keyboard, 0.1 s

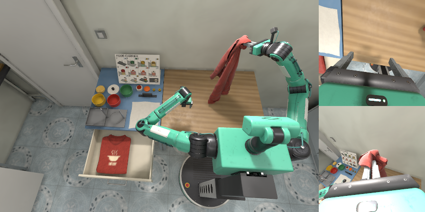R 474 745 775, -42 45 79, 89 3 46, 4. L 132 1248 625, 0 100 0, 100 0 -6, 110. Base. Camera 1625, -4 89 45, 100 5 0

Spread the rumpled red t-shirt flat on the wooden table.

R> r20 w2 i2 q1 x4
